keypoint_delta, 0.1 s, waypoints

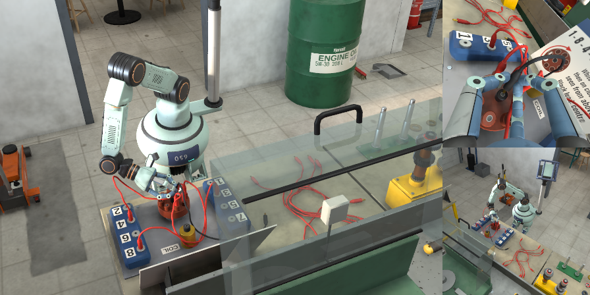R -206 1139 1245, 89 40 -20, -22 0 -98, 9, tips 0 -20 146, 8 7 143, -4 6 142. Base. Camera 1280, -2 60 80, 100 3 0

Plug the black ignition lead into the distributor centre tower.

R490502504498502490501502508t500515493i489492494m506493495 B500500500
